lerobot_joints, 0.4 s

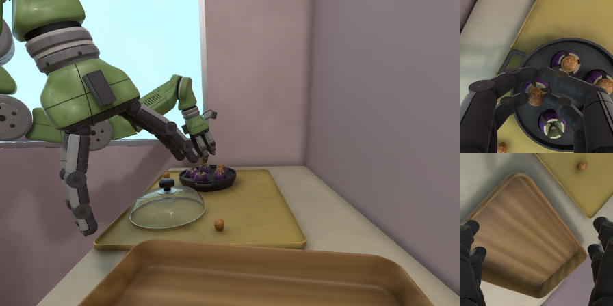R joints -9 -45 90 93 117 156 95, 425 -123 177, 35 13 -93, 80 47 37, 126, tips 18 -74 147, 18 74 147, -18 74 147, -18 -74 147. L joints 27 5 57 58 141 124 -143, 579 431 96, 34 9 -94, 27 -96 0, 0, tips 18 8 144, 18 -6 143, -18 -16 146, -18 16 146. Torso joints 636. Base. Camera 476 -438 272, 21 96 -20, 98 -21 -2
{"right_j1.pos": -9.2, "right_j2.pos": -44.8, "right_j3.pos": 89.9, "right_j4.pos": 92.5, "right_j5.pos": 117.5, "right_j6.pos": 156.1, "right_j7.pos": 95.0, "right_grip.pos": 100, "right_thumb_x.pos": 18.4, "right_thumb_y.pos": -73.8, "right_thumb_z.pos": 146.7, "right_index_x.pos": 18.4, "right_index_y.pos": 73.7, "right_index_z.pos": 146.7, "right_middle_x.pos": -18.4, "right_middle_y.pos": 73.7, "right_middle_z.pos": 146.7, "right_ring_x.pos": -18.4, "right_ring_y.pos": -73.6, "right_ring_z.pos": 146.7, "left_j1.pos": 26.9, "left_j2.pos": 5.1, "left_j3.pos": 57.3, "left_j4.pos": 57.9, "left_j5.pos": 140.7, "left_j6.pos": 124.3, "left_j7.pos": -143.5, "left_grip.pos": 0, "left_thumb_x.pos": 18.4, "left_thumb_y.pos": 8.5, "left_thumb_z.pos": 143.5, "left_index_x.pos": 18.4, "left_index_y.pos": -5.6, "left_index_z.pos": 142.7, "left_middle_x.pos": -18.4, "left_middle_y.pos": -16.3, "left_middle_z.pos": 146.3, "left_ring_x.pos": -18.4, "left_ring_y.pos": 15.7, "left_ring_z.pos": 146.2, "t1.pos": 636.0, "forward.pos": 0.0, "left.pos": 0.0, "turn_left.pos": 0.0}

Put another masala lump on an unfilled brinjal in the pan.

{"right_j1.pos": -9.2, "right_j2.pos": -44.8, "right_j3.pos": 89.9, "right_j4.pos": 92.5, "right_j5.pos": 117.5, "right_j6.pos": 156.1, "right_j7.pos": 95.0, "right_grip.pos": 100, "right_thumb_x.pos": 18.4, "right_thumb_y.pos": -73.8, "right_thumb_z.pos": 146.7, "right_index_x.pos": 18.4, "right_index_y.pos": 73.6, "right_index_z.pos": 146.7, "right_middle_x.pos": -18.4, "right_middle_y.pos": 73.6, "right_middle_z.pos": 146.7, "right_ring_x.pos": -18.4, "right_ring_y.pos": -73.6, "right_ring_z.pos": 146.7, "left_j1.pos": 26.8, "left_j2.pos": 4.6, "left_j3.pos": 55.0, "left_j4.pos": 58.7, "left_j5.pos": 142.5, "left_j6.pos": 121.1, "left_j7.pos": -141.6, "left_grip.pos": 0, "left_thumb_x.pos": 18.4, "left_thumb_y.pos": 10.5, "left_thumb_z.pos": 144.5, "left_index_x.pos": 18.4, "left_index_y.pos": -7.6, "left_index_z.pos": 143.7, "left_middle_x.pos": -18.4, "left_middle_y.pos": -7.3, "left_middle_z.pos": 143.3, "left_ring_x.pos": -18.4, "left_ring_y.pos": 6.7, "left_ring_z.pos": 143.2, "t1.pos": 636.0, "forward.pos": 0.0, "left.pos": 0.0, "turn_left.pos": 0.0}
